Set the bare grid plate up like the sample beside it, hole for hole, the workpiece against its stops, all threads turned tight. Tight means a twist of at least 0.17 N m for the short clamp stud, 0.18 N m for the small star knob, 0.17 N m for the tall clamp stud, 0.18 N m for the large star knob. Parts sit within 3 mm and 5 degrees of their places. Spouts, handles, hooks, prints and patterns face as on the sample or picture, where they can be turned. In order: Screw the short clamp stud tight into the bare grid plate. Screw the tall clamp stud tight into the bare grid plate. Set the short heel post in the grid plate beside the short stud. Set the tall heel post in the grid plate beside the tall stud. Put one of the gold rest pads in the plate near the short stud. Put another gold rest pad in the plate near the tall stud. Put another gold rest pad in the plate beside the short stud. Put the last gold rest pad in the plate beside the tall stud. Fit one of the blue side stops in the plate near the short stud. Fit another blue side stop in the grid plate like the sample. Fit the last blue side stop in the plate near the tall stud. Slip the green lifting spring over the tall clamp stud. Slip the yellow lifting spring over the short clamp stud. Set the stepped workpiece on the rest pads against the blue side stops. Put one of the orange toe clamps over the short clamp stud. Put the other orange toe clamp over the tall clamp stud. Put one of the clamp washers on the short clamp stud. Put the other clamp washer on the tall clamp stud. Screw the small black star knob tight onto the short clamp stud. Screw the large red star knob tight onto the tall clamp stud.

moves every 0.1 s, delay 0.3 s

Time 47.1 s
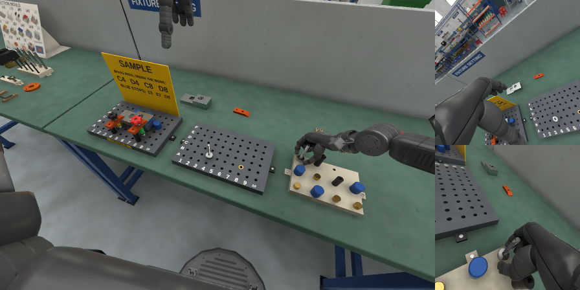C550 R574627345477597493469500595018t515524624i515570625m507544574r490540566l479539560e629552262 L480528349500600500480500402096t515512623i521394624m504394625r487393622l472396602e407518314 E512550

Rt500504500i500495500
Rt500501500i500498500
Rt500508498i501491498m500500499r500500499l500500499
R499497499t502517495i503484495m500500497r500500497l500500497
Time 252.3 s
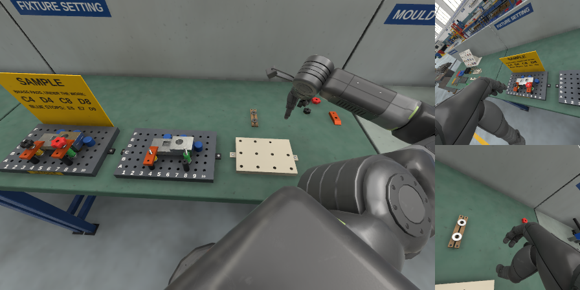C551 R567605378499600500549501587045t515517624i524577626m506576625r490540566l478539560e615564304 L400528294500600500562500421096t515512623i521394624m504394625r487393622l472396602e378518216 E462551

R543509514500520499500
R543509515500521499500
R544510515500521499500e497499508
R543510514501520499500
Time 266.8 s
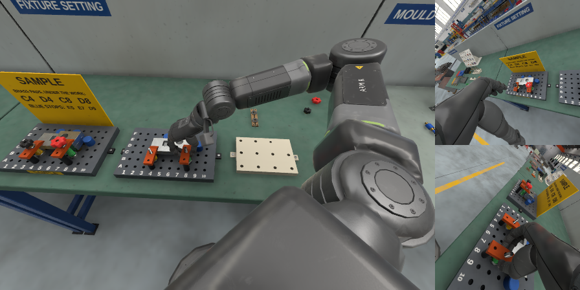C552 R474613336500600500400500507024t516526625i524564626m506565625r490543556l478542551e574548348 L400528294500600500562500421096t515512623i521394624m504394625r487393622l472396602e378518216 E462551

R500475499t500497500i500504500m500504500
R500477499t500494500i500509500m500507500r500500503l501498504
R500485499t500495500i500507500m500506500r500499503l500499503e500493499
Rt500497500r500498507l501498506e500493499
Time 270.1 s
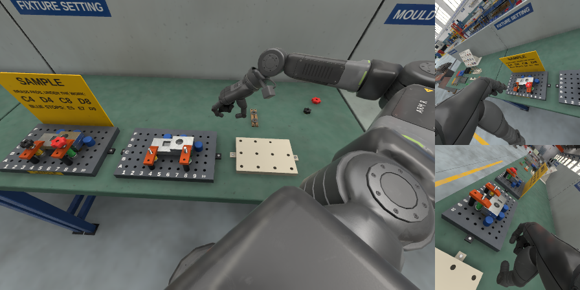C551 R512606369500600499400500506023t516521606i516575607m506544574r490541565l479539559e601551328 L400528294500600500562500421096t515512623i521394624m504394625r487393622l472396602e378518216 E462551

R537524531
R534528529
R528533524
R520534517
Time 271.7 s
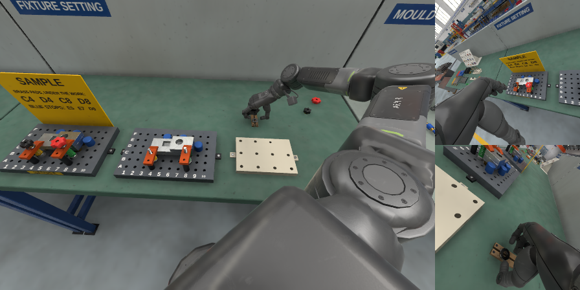C552 R541632393500600500400500505023t517520607i516574608m506544574r490541566l479539559e596553332 L400528294500600500562500421096t515512623i521394624m504394625r487393622l472396602e378518216 E462551

Rt501502500i501495500
Rt501502500i501495500
Rt501503500i501495500
Rt500503500i500495500
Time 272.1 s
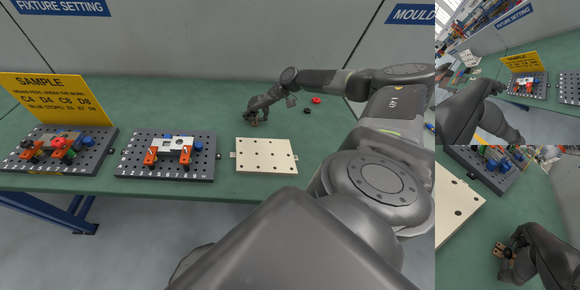C552 R541634393500600500400500505015t517525607i517567608m506544574r490541566l479539559e595553333 L400528294500600500562500421096t515512623i521394624m504394625r487393622l472396602e378518216 E462551

Rt500500499i500499499
Rt500502498i501497498m500500498r500500499l500500499
Rt500504497i501496497m500500497r500500497l501500497
R500497499t500504498m500500497
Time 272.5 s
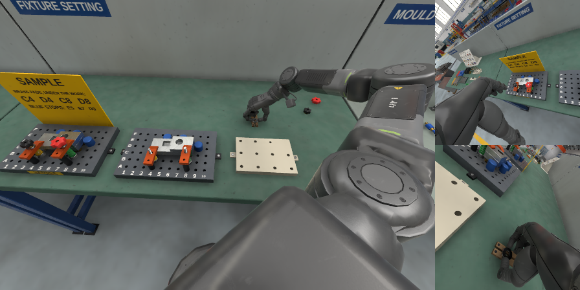C552 R541634394500600500400500505011t517527607i518563609m506543574r490541566l479539559e595553333 L400528294500600500562500421096t515512623i521394624m504394625r487393622l472396602e378518216 E462551

R499488499t500505498i500494498m500500497r500500497
R495478497m500500497r500500497l501500498
R484469491t500504498m500500497l500500498
R472466484m500500497r500500497l500500498
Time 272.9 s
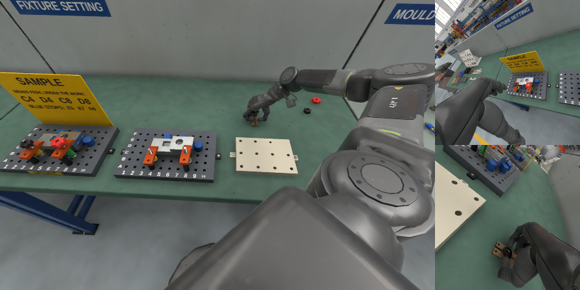C552 R541634393500600500400500505011t518528607i518564608m506544571r490541563l479539557e595553333 L400528294500600500562500421096t515512623i521394624m504394625r487393622l472396602e378518216 E462551

R461468477m500500497r500500497l500500498
R454474473
R450479471m500500497r500501497l500501498
R449482471e493495507
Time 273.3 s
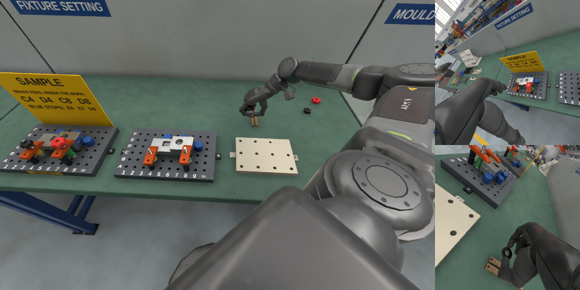C552 R534623390500600500400500505011t518528607i517564608m506544567r490540560l479539555e598552330 L400528294500600500562500421096t515512623i521394624m504394625r487393622l472396602e378518216 E462551

R450484471e489493511 Le501498500
R449486471m500501498r499501499l500501499
R449488470
R448489469
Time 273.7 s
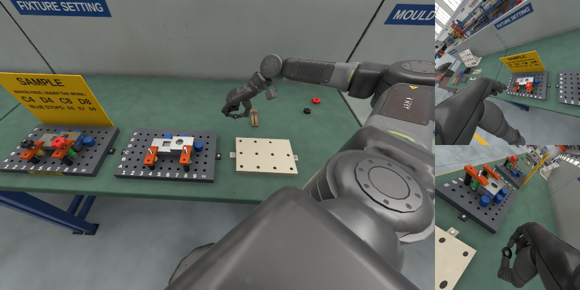C551 R515615379500600500400500505011t518528607i517564608m506544564r490541557l479540552e597552332 L400529294500600500562500421096t515512623i521394624m504394625r487393622l472396602e378518216 E462551

R449490470r500501499l500501499
R448492469e468490520
R448492470e464487521
R449493470e462486520
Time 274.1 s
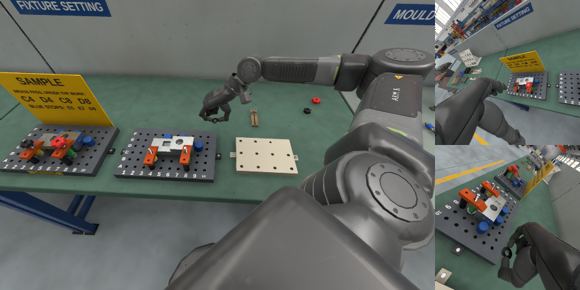C552 R498611369500600500400500505011t518528607i517564608m506545563r490542557l478541552e590548338 L400528294500600500562500421096t515512623i521394624m504394625r487393622l472396602e378517216 E462551

R449494470
R449495470
R448496469
R449499469
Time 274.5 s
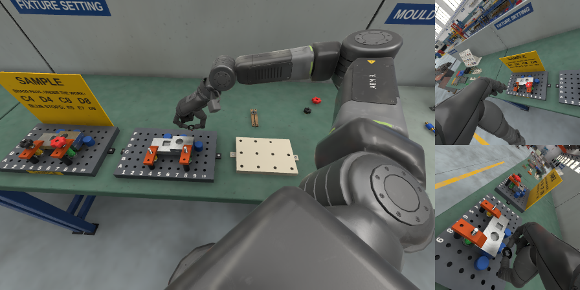C552 R478608358501600500400501505011t518528607i517564608m506545563r490543556l478542551e576544346 L400528294500600500562500421096t515512623i521394624m504394625r487393622l472396602e378517216 E462551

R452501471
R458504475e453495506
R471507483e465499503
R484509490
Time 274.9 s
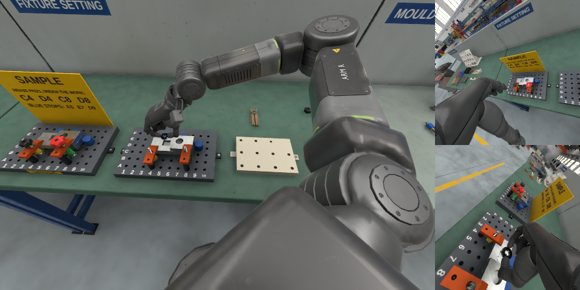C552 R455607345501600500400501505011t518528607i517564608m506545563r490543556l478542551e557540352 L400528294500600500562500421096t515512623i521394624m504394625r487393622l472396602e379517216 E462551

R495507495
hold
hold
hold
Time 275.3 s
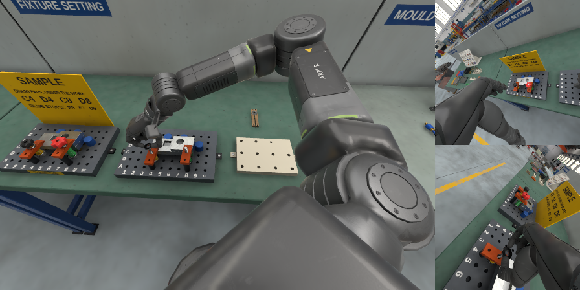C551 R445611339501600500400501505011t518528607i517564608m506545563r490543556l478542551e543540354 L400529294500600500562500421096t515512623i521394624m504394625r487393622l472396602e379517216 E462551

R501499500
R501500500
R502502501
R503504501
R502504501500501501500
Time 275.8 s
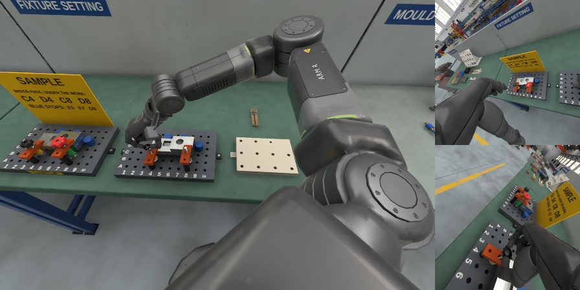C552 R444611338500600500400500505011t518528607i517564608m506545563r490543556l478542551e542541354 L400528294500600500562500421096t515512623i521394624m504394625r487393622l472396602e379517216 E462551

R501503500
R500503499
R501504499t499503498i501493496
R501505499
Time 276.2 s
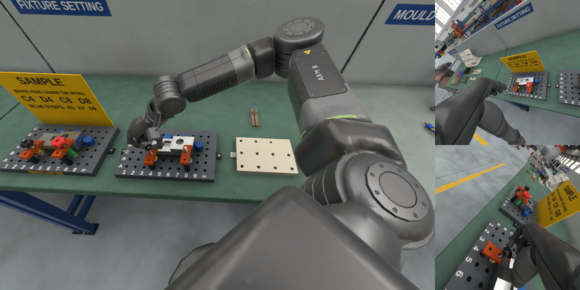C552 R445612339500600500400500505011t518528607i517564608m506545563r490543556l478542551e543542354 L400528294500600500562500421096t515512623i521394624m504394625r487393622l472396602e379517216 E462551

R501505499
R500505499
R500505499
R501505499
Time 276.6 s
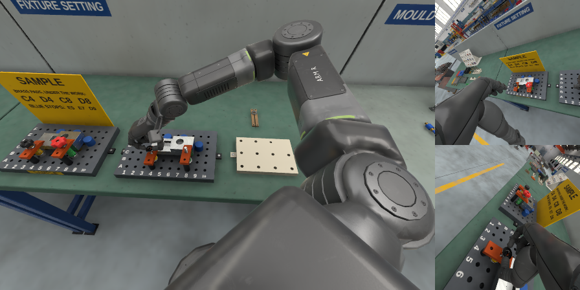C552 R445614339500600500400500506011t517528607i518564608m506545563r490543556l478542551e543543354 L400528294500600500562500421096t515512623i521394624m504394625r487393622l472396602e379517216 E462551

R501505499
hold
R500502500
hold
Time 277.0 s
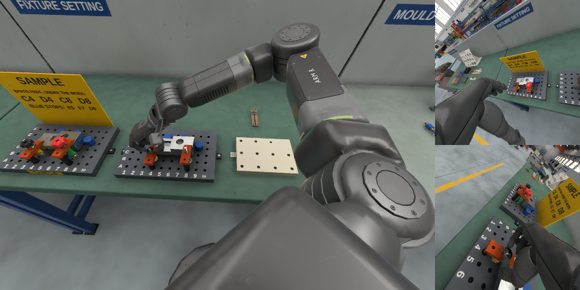C552 R445617339499600500400499506011t517528607i518564608m506545563r490543556l478542551e542544354 L400528294500600500562500421096t515512623i521394624m504394625r487393622l472396602e379517216 E462551

hold
R501498499
hold
Rt500502499i501495498
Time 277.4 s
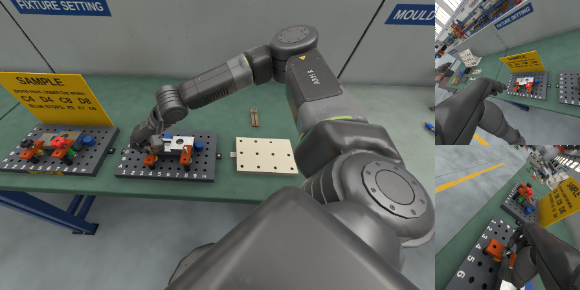C552 R445618339500600500400500506011t517528607i518564608m506545563r490543556l478542551e542545354 L400528294500600500562500421096t515512623i521394624m504394625r487393622l472396602e379517216 E462551

Rt500501500i500499500
Rt500499500i500501500
R501499499500499499500t500498500i500502500
R501497500t500497500i500503500
R502489501t499494501i499507500m500499504r500500503l500499503
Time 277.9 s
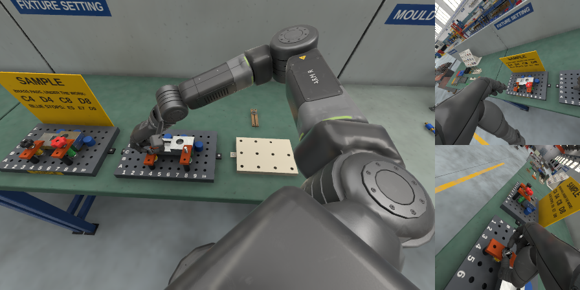C552 R445618339499600500400499506011t517528607i518564608m506545563r490543556l478542551e542545354 L400528294500600500562500421096t515512623i521394624m504394625r487393622l472396602e379517216 E462551

R506481503t500493499i499509499m500498507r500499504
R518475511m500499509r500498507l501498506e522485497
R531475519l500499503
R542480527i500501500m500501505r500500504l500500503
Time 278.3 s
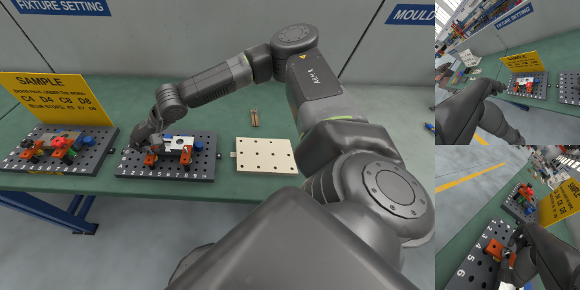C552 R445617339500600500400501505016t517525608i517567608m506544563r490543556l478542551e542544354 L400528294500600500562500421096t515512623i521394624m504394625r487393622l472396602e379517216 E462551

R546487530r500500502l500500502
R548494533500500500500r500500502
R548498533e545505486
R548500532r500500502l501500501
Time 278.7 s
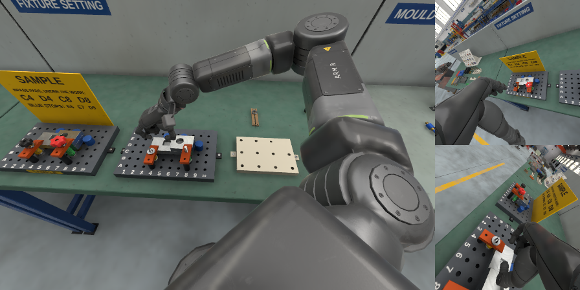C552 R453608344500600500400500505024t517519606i517574607m506543572r490541563l478540556e555539353 L400528294500600500562500421096t515512623i521394624m504394625r487393622l472396602e379517216 E462551

R548501532
R548504531
R548505532l500499501
R547506532
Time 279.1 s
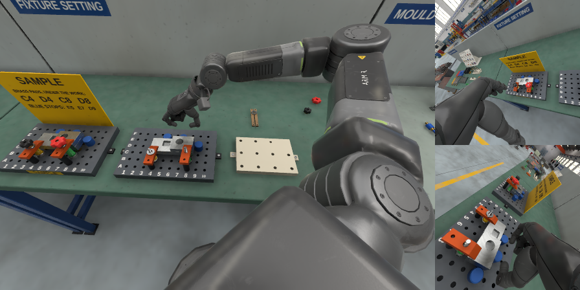C552 R474607359500600500400500505025t517519606i517574607m506544574r490541565l478540558e573543347 L400528294500600500562500421096t515512623i521394624m504394625r487393622l472396602e378517215 E462551

R547507532r500499500
R547508531
R547509532
R547511532
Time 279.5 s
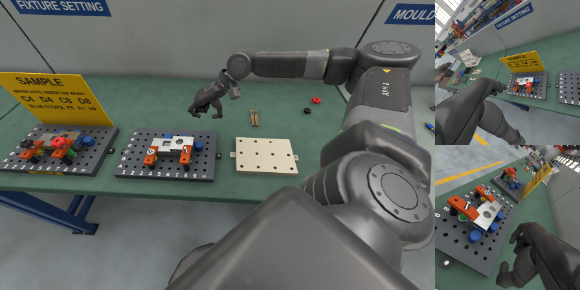C552 R492609372500600500400500505025t517519606i517574607m506544574r490541566l479539559e585547341 L400528294500600500562500421096t515512623i521394624m504394625r487393622l472396602e378517216 E462551

R546512531
R546514531e505500498
R545515530
R544516530
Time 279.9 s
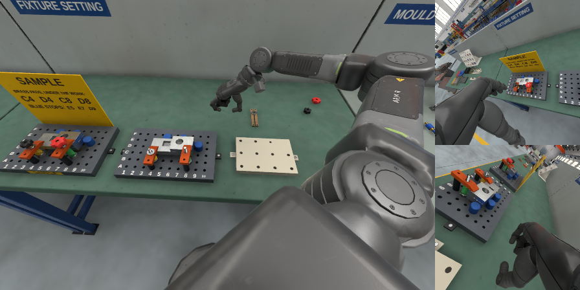C552 R511613385500600500400500505025t517519606i517574607m506544574r490540566l478539559e592550336 L400528294500600500562500421096t515512623i521394624m504394625r487393622l472396602e378517216 E462551

R543520529
R538523526
R532525522
R519523513
